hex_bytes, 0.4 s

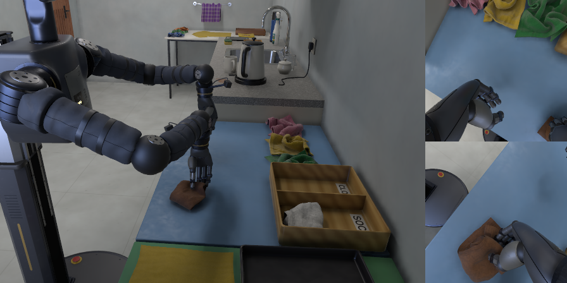R -53 633 972, -8 78 -62, 10 63 77, 15, tips 15 32 124, 21 61 125, 4 62 125, -13 61 122, -27 61 110. L -21 543 1212, -28 74 -61, -44 -67 -60, 14, tips 15 -32 124, 21 -61 125, 4 -62 125, -12 -62 121, -28 -64 109. Base. Camera 670, 1 43 90, 100 -2 0

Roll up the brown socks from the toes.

7FA83C7FB5D3826840B2080178C80080185780680784C7FF7FF86980180686B800800800800800800800DB8800800800800800800800800800800800800800800800800800800
